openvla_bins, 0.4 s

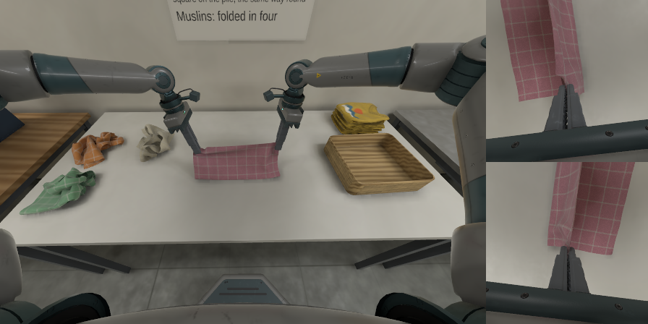R 138 -63 654, -11 74 66, -5 -67 74, 2. L -177 -47 641, 24 73 64, 3 66 -75, 3. Base. Head 0 49. Camera 575, 0 -66 -75

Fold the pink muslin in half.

128 117 168 113 126 126 6 127 119 166 114 129 128 12 128 128 128 128 128
